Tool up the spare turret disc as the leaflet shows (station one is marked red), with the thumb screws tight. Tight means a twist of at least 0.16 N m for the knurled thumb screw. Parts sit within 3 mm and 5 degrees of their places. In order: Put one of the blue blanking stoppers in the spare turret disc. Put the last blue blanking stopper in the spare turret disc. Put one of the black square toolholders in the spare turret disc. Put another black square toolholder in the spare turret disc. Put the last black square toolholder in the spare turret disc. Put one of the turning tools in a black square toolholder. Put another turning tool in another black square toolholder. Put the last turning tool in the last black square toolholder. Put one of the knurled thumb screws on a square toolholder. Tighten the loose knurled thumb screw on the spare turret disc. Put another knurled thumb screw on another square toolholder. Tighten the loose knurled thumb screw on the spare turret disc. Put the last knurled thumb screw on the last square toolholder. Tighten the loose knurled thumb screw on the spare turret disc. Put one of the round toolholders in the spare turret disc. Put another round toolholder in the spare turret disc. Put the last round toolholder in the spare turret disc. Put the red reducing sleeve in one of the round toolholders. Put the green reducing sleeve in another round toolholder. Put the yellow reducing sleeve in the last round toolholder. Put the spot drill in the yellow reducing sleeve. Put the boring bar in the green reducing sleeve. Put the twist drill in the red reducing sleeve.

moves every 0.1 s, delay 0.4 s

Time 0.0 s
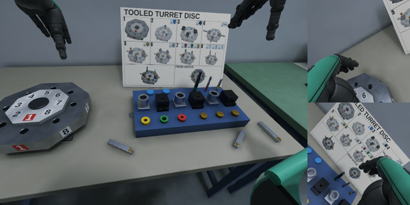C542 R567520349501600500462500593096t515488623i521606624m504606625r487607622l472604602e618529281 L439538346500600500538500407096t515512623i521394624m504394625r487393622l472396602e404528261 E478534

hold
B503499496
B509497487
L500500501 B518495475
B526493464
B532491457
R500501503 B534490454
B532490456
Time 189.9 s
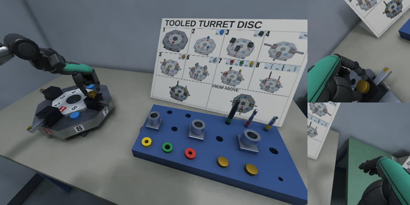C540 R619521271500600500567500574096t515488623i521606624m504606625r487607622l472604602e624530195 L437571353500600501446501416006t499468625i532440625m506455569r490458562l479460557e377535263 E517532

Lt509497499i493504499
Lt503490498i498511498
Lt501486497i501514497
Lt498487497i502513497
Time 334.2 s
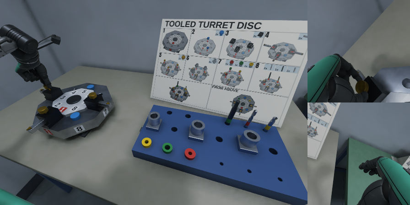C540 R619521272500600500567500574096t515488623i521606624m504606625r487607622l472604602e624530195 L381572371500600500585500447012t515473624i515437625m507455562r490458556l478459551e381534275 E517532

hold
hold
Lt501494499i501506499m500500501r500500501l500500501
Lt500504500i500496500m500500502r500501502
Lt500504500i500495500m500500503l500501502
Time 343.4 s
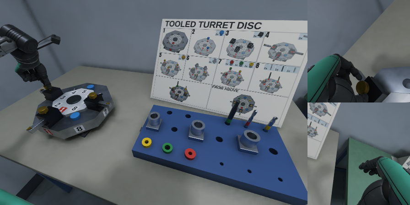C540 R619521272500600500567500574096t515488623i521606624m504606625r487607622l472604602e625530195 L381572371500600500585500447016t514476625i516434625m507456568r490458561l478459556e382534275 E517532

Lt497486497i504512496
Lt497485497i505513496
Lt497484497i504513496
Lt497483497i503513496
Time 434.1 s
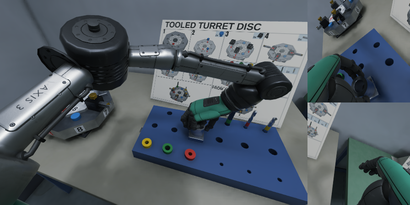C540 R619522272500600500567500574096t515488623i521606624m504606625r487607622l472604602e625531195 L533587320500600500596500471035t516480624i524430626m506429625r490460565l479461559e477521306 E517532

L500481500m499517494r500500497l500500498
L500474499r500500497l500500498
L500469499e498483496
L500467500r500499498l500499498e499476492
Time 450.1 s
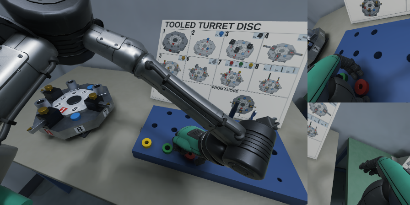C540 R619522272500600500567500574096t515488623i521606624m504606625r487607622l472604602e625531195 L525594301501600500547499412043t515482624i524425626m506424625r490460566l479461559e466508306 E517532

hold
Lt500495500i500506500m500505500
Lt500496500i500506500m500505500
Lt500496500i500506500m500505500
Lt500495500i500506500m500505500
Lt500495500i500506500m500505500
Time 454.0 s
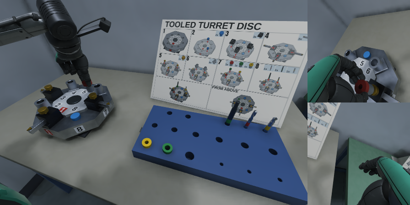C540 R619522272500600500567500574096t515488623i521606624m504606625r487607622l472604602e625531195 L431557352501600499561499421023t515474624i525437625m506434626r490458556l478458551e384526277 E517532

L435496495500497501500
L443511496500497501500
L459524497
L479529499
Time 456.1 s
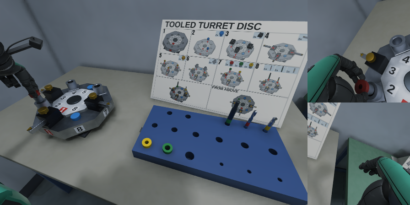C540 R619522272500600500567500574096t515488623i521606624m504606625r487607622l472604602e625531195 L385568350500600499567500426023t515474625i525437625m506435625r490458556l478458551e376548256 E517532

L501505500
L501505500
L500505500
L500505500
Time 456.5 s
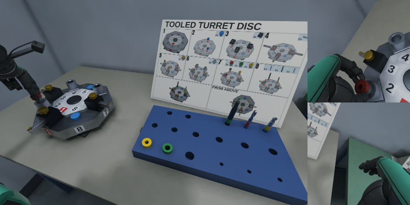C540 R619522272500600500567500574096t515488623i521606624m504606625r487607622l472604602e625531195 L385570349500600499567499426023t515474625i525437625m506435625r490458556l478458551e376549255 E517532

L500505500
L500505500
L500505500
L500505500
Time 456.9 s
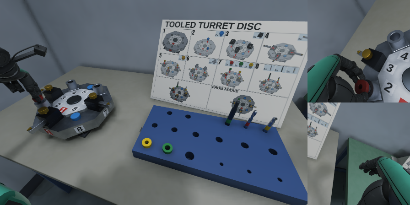C540 R619522272500600500567500574096t515488623i521606624m504606625r487607622l472604602e625531195 L385573349500600499568499426023t515474625i524437625m506435625r490458556l478458551e376549254 E517532

L500505500
L500506499
L500500500
hold
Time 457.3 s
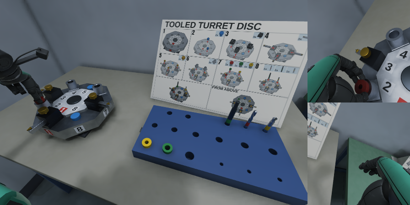C540 R619522272500600500567500574096t515488623i521606624m504606625r487607622l472604602e624531195 L385575350500600499567500426023t515474625i524437625m506435625r490458556l478458551e376550254 E517532

hold
hold
hold
hold
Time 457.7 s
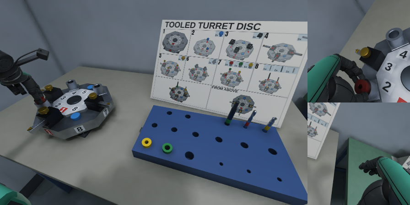C540 R619522272500600500567500574096t515488623i521606624m504606625r487607622l472604602e625531195 L386575350500600499567500426023t515474625i524437625m506435625r490458556l478458551e376549254 E517532

Lt501485496i498507498m500507497
Lt500496499i499502499m500502499
Lt500501500i500499500m500499500
Lt500501500i500499500m500499500
Lt500502500i500498500m500498500
Lt500502500i500498500m500498500
Lt500504500i500493500m500495500r500501502l500501501
Lt500502500i500494500m500495500r500500504l500501503
Lr500501503l501502506
Lt500499500m500499500r500501506
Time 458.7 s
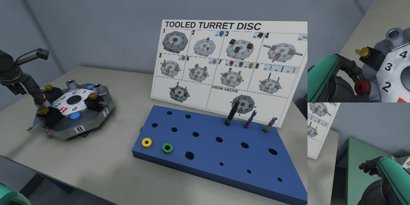C540 R619522272500600500567500574096t515488623i521606624m504606625r487607622l472604602e625531195 L386575350500600499567500426029t515477625i524434625m506432625r490458556l478458551e376549254 E517532

Ll500501502
Lm500501500r500501505l500500502
Lr500500502
Lr500500502
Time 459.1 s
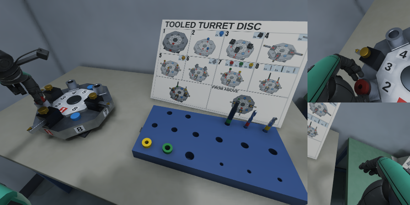C540 R619522272500600500567500574096t515488623i521606624m504606625r487607622l472604602e625531195 L386575350500600499567500426036t515479625i524428625m506427625r490459561l479461556e376549254 E517532

Ll501500502
Lm500499500
L500492499t500504500i499496500m500496500
L500481499
L505469499
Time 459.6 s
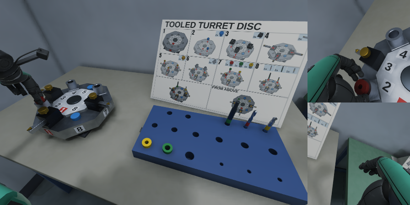C540 R619522272500600500567500574096t515488623i521606624m504606625r487607622l472604602e625531195 L386575350500600499567500426035t515478625i524428625m506428625r490460566l479461559e376549254 E517532

L513463499i500499500
L531470497500501500500
L552487495500503500500
L567501493500504500500
L572507492500505500500
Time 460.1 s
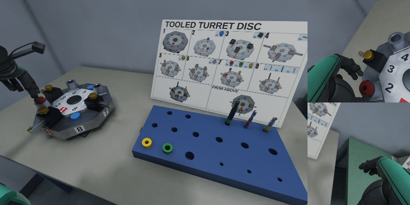C540 R619522272500600500567500574096t515488623i521606624m504606625r487607622l472604602e625531195 L387566349500600499567500426043t515482625i523424625m506425625r490460566l479461559e376546257 E517532

L573509491500505499500
L572509489500505499500
L571509486500504499500e517473533
L570509483500504499500e521468534
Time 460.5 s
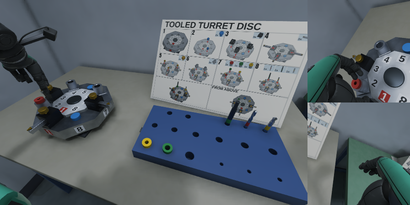C540 R619522272500600500567500574096t515488623i521606624m504606625r487607622l472604602e625531195 L408561347499600500565500424043t515482625i523424625m506424625r490460566l479461559e377540264 E517532

L570508479500504499500e526465536
L568508475500504500500e532465537
L567508472499505500500
L565508469499505499500
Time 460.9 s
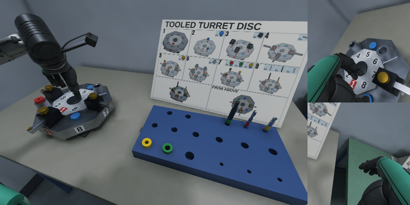C540 R619522272500600500567500574096t515488623i521606624m504606625r487607622l472604602e625531195 L437566343499600500560501420043t515482625i523424625m506424625r490460566l479461559e383529277 E517532

L564507465500504499500e549471534
L563507463500504499500e557474532
L563507463500504499500e564478529
L564508462499504499500e569476522
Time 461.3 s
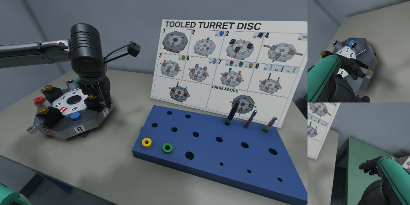C540 R619522272500600500567500574096t515488623i521606624m504606625r487607622l472604602e624531195 L464568332499600500555501416043t515482625i523424625m506424625r490460566l479461559e398516292 E517532

L559514465499504499500e571476513
L550524470499504499500e565490510
L534532480e548505510
L517533490
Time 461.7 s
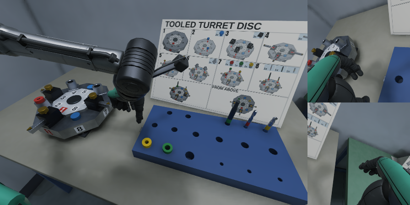C540 R619521272500600500567500574096t515488623i521606624m504606625r487607622l472604602e625531195 L489572317499600501550501414043t515482625i523424625m506424625r490460566l479461559e424505303 E517532

L505524498
L501511500
L500502500
hold
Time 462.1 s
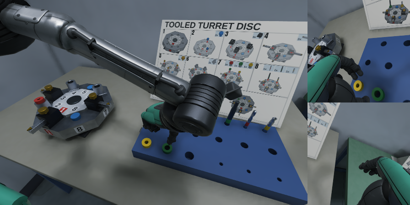C540 R619522272500600500567500574096t515488623i521606624m504606625r487607622l472604602e624531195 L507582307499600500547501412043t515482625i523424625m506424625r490460566l479461559e444505307 E517532

hold
L500508500
L500517499500500499500
L500521499
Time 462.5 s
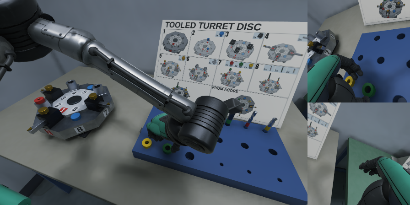C540 R619522272500600500567500574096t515488623i521606624m504606625r487607622l472604602e625531195 L508587307500600500547500412043t515482625i523424625m506424625r490460566l479461559e446506308 E517532

L500518500
L500511500
hold
Lt501500500
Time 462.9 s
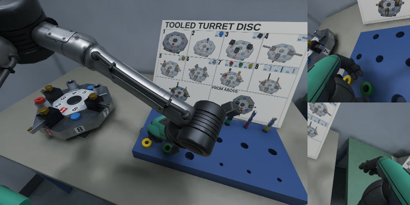C540 R619522272500600500567500574096t515488623i521606624m504606625r487607622l472604602e625531195 L508591306501600500547500412043t515482625i523424625m506424625r490460566l479461559e447509309 E517532

hold
hold
Lt501495500i500505500m500505500
hold
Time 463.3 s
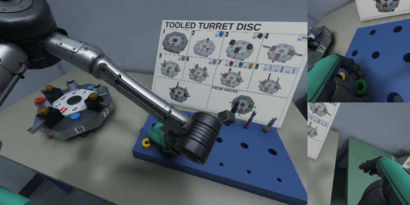C540 R619522272500600500567500574096t515488623i521606624m504606625r487607622l472604602e625531195 L508595306501600500547499412043t515482624i523424625m506424625r490460566l479461559e448511310 E517532

Li500505500m500505500
Lt500495500i500505500m500505500
Lt500495500i500505500m500505500
Lt500495500i500505500m500505500
Lt500494500i500505500m500499500
Lt500494500i500505500
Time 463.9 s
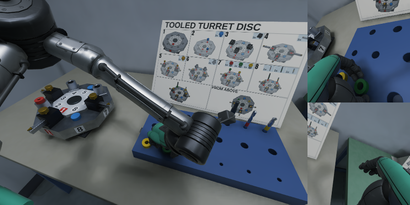C540 R619522272500600500567500574096t515488623i521606624m504606625r487607622l472604602e624531195 L508595306501600500547499412035t515479625i523430625m506430625r490460566l479461559e448511310 E517532

Lt500493500i500501500
Lt501494498i500503499m500503499
Lt501486496i499506498m500507498r500500498l500500498
Lt502480494i498511497m500511497r500500497
L499498500t502479494i498511497l501500497
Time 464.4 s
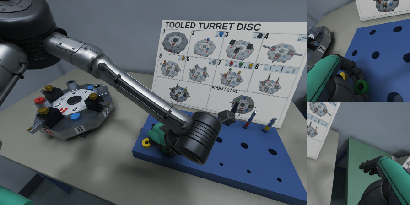C540 R619522272500600500567500574096t515488623i521606624m504606625r487607622l472604602e624531195 L508594306501600500547499412027t515475625i524435626m506431625r490460566l479461559e448511310 E517532

L499492500t502479494r500500497
L499485500r500500497l501499498e496491496
L500479500l500500498e495487494
L500476500r500500497l500500498
L500474500
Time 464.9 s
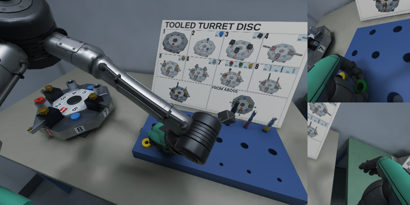C540 R619522272500600500567500574096t515488623i521606624m504606625r487607622l472604602e624531195 L508594306501600500547499412024t515474624i524436626m506434625r490460563l479461557e447510310 E517532

L497469502r500499497l500499498
L493463505
L481463513500504500500
L466471524500510500500r500499498l500499498e441498486
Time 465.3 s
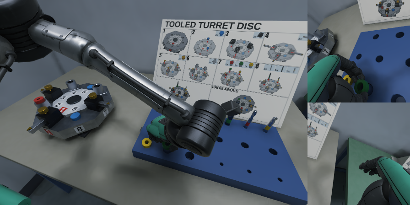C540 R619521272500600500567500574096t515488623i521606624m504606625r487607622l472604602e624531195 L508586306501600500547500412024t515474624i524436626m506434625r490460560l479460554e445505307 E517532

L452480534500515501500e424508480
L445485539500516501500e419520473
L443487540500515500500m500510496r500499499e422531467
L443487540500515500500e431538462
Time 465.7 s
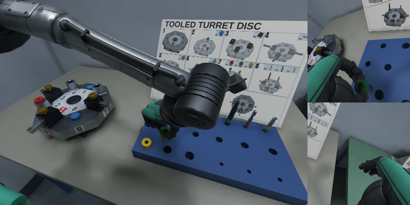C540 R619522272500600500567500574096t515488623i521606624m504606625r487607622l472604602e624531195 L503572310501600500543500410024t515474624i524436626m506434625r490459558l478459552e429502303 E517532

L444487540501515500500e441541459
L444488540501516501500e453542460
L443487541501516501500e465538463
L443487541500515501500
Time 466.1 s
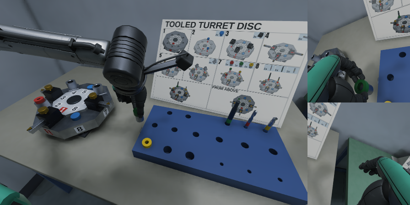C540 R619522272500600500567500574096t515488623i521606624m504606625r487607622l472604602e625531195 L481566325501600499523499403024t515474624i524436626m506434625r490458556l478459551e398513291 E517532

L443487540500515500500
L444488540501516500500
L444487540501516500500
L444487540501515501500
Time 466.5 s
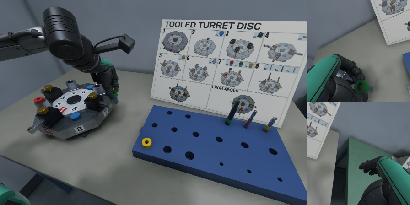C540 R619522272500600500567500574096t515488623i521606624m504606625r487607622l472604602e625531195 L458561342501600500501500400024t515474624i524436626m507434625r490458556l478459551e383528276 E517532

L444487541501515501500
L444487541501516501500
L445488540501516501500
L446488539501517500500e516478523
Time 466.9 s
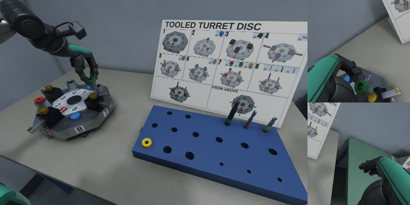C540 R619522272500600500567500574096t515488623i521606624m504606625r487607622l472604602e625531195 L435556358501600499480500402024t515474624i524436626m507434625r490458556l478459551e380533271 E517532

L451497535501516500500
L458513530501511501500
L471530521500506501500
L485533511
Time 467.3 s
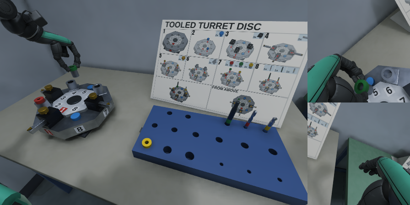C540 R619522272500600500567500574096t515488623i521606624m504606625r487607622l472604602e625531195 L413552375500600499459500409024t515474624i524436626m507434625r490458556l478459551e384528278 E517532

L495526503
L499513499
hold
hold
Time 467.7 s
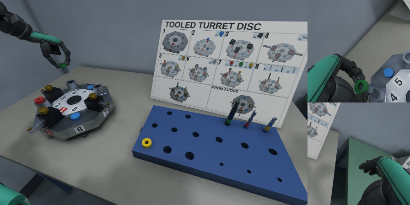C540 R619522272500600500567500574096t515488623i521606624m504606625r487607622l472604602e625531195 L398558385501600499447500415024t515474624i524436626m507434625r490458556l478459551e390525286 E517532

hold
L500500500
L501502499
L502504499
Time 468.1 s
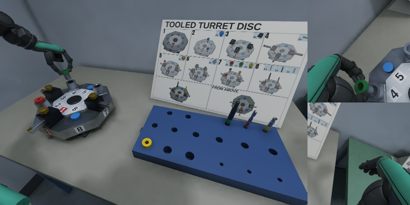C540 R619522272500600500567500574096t515488623i521606624m504606625r487607622l472604602e625531195 L397563386500600500447500415024t515474624i524436626m507434625r490458556l478459551e389527285 E517532

L502505499
L501505499
L500505499
L500505500
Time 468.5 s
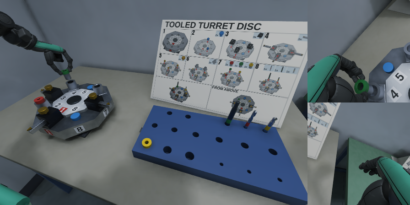C540 R619522272500600500567500574096t515488623i521606624m504606625r487607622l472604602e625531195 L397564386500600500447500415024t515474624i524436626m507434625r490458556l478459551e389527285 E517532

L500505500
L501506499
L501506499
L500506500t503480494i498511496r499499500
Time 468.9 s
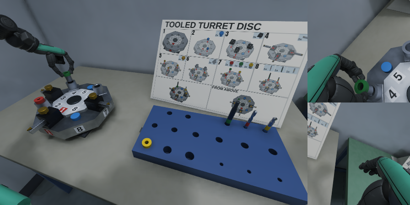C540 R619522272500600500567500574096t515488623i521606624m504606625r487607622l472604602e625531195 L398566385500600500447500415024t515474624i524436626m507434625r490458556l478459551e388528284 E517532

L500505500
L500505500
L501505500
L501505500
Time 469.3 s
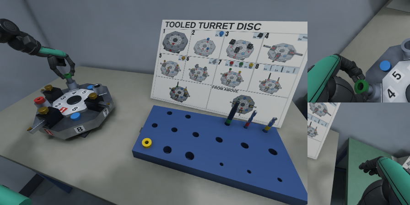C540 R619522272500600500567500574096t515488623i521606624m504606625r487607622l472604602e625531195 L398569385500600500447500415024t515474624i524436626m507434625r490458556l478459551e388529284 E517532

L501506500
L500506500
L500506500
L501505500
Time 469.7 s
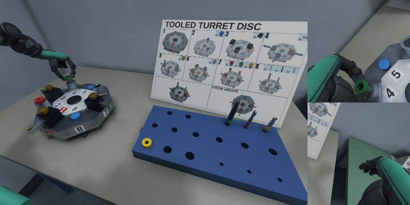C540 R619522272500600500567500574096t515488623i521606624m504606625r487607622l472604602e625531195 L398571385500600500447500415024t515474624i523437625m507434625r490457556l478459551e388529284 E517532

L501505500
L501505500
L501506500
L501507500500500500500
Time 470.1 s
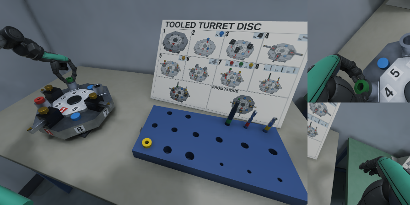C540 R619522272500600500567500574096t515488623i521606624m504606625r487607622l472604602e625531195 L398574385500600500447500415024t515474624i523437625m507434625r490457556l478459551e388530284 E517532

L500499500i499509497m499508497
L500499500
hold
hold
